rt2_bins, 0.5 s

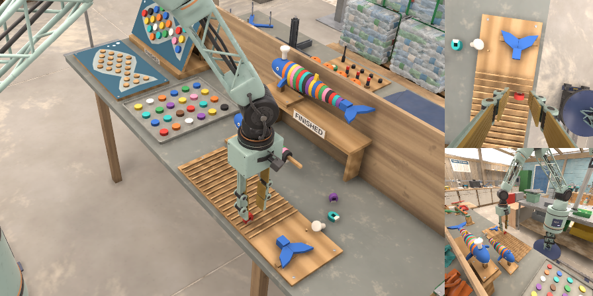R 510 -605 79, 1 -1 -100, -88 47 -1, 50. Base. Camera -339 -918 1027, 70 33 -63, 43 -90 0

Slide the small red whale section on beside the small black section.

0 127 128 118 128 127 128 183 128 128 128
